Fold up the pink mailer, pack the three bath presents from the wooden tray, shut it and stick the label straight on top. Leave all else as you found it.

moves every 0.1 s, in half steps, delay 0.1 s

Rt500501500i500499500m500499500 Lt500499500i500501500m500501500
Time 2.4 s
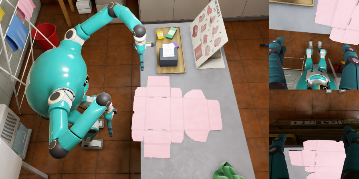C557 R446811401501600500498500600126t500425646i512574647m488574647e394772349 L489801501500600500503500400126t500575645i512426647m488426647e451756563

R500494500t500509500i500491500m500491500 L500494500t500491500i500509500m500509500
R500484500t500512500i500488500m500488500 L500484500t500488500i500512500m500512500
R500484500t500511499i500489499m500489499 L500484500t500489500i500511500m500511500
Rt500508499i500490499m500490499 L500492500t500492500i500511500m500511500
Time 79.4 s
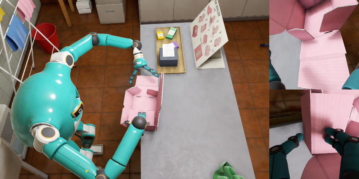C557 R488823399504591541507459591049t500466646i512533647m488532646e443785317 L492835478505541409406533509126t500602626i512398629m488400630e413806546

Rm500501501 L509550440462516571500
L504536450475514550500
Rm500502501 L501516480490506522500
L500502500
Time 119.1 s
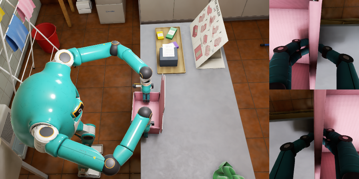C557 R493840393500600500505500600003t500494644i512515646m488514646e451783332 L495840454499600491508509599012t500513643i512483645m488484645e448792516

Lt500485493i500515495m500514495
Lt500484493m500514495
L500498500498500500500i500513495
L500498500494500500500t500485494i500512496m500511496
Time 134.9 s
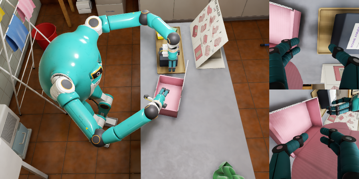C557 R520804431535561571526421555025t500478645i512521647m488521646e433796370 L536816504501600501497499600066t500542645i512459647m488459647e496772565

R496482466464468462500t500499500i500499500m500501500 L508490609500460500500e474490578
R494486468464466464500t500502500i500497500m500498500 L508496609500462500500e469492577
R494482468462464464500t500499501i500500501m500500501 L510498610502462499500e465490574
R496486468463464466500i500501500 L510504610502462499500e465490566
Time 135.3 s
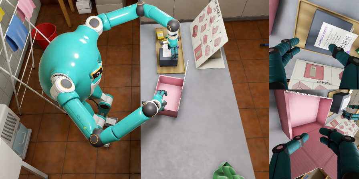C557 R518800424536571561490438578023t500479645i512519647m488520646e433790368 L538814528501600502469499595066t500542645i512459647m488459647e490770582

R496486468465462469500 L510510610502462500500e462492563
R495482470465462469500 L510506608500464498500
R493488471462460470500 L510514610500464498500
R493486471462458472500 L510514610502464499500
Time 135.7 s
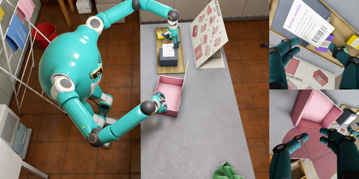C557 R517797417536578551455467583025t500478646i512521646m488521647e432785366 L541817551502600503444499583066t500542645i512459647m488459647e481768595

R491486471463456474500 L510516608502464499500
R491486471465456477500 L511520606500464498500
R491486471465456477500 L510522608501462496500
R490486475465454477500e494472492 L510522608501462496500
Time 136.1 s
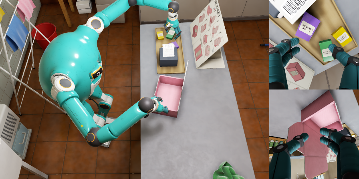C557 R515794410536584541426498568025t500478646i512521646m488521647e432780365 L543821575502600504423499564066t500542645i512459647m488459647e474767603

R488488474464454479500 L511524606501464496500
R487486476467456482500 L508524599502466499500
R492494484480472491500 L505516563502478499500
L503504521
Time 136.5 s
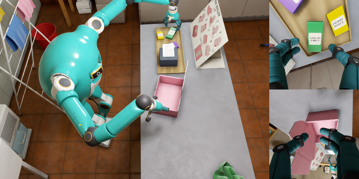C557 R512792405535588532411520542025t500478646i512521646m488521647e430776364 L545825594502600505411500545066t500542645i512459647m488459647e470767606

hold
R500500500500500500500 L500498500500500500500
L500500500
hold
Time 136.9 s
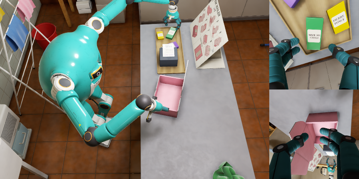C557 R512792405535588532411520541025t500478646i512521646m488521647e431776364 L545825595503600505410500544066t500542645i512459647m488459647e470767606

L500506498
L499528498
L496554499
R501500502 L496564499
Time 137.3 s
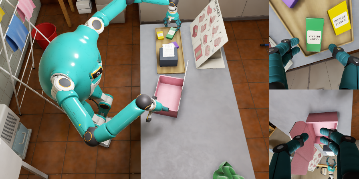C557 R512792405535588532411520541025t500478646i512521646m488521647e431776364 L545831594503600505410500544066t500542645i512459647m488459647e470769606

L497560497
L499550498
L498538500
L500520500
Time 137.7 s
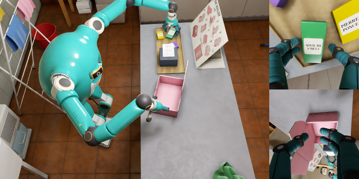C557 R513792405535588532411520541025t500478646i512521646m488521647e431776364 L544842594503600505410500545066t500542645i512459647m488459647e470773606

hold
hold
hold
Lt500495500i500505500m500505500
hold
